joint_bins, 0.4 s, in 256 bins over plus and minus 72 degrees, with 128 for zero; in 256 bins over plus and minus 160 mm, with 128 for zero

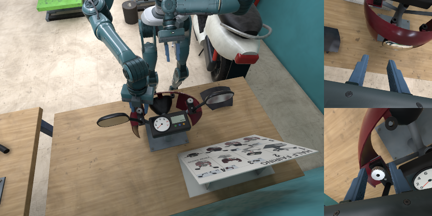R joints 78 28 -79 50 -108 84 -139, 636 -281 221, 10 -8 -99, 33 94 -4, 42. L joints 79 2 -95 106 -141 96 101, 428 -82 258, 64 -3 -77, -5 -100 0, 36. Torso joints 482. Base. Camera 947 -269 786, -46 12 -88, 24 97 1

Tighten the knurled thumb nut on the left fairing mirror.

128 128 128 128 128 128 128 47 128 128 128 128 128 128 128 84 128 128 128 128
